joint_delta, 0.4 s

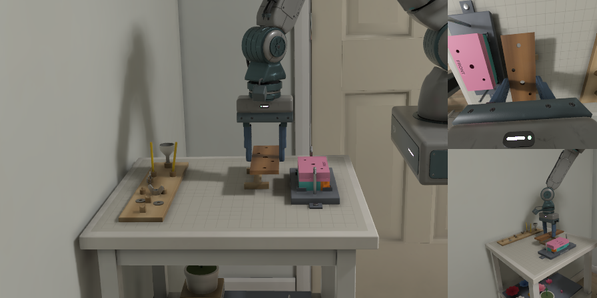R joints -3 33 24 118 -24 33 -46, 471 169 878, 1 0 -100, 100 -1 1, 56. Torso joints 524. Base. Camera 438 1438 1242, 9 -96 -26, -100 -8 -4

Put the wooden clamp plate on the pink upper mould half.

R448400541594543502572494
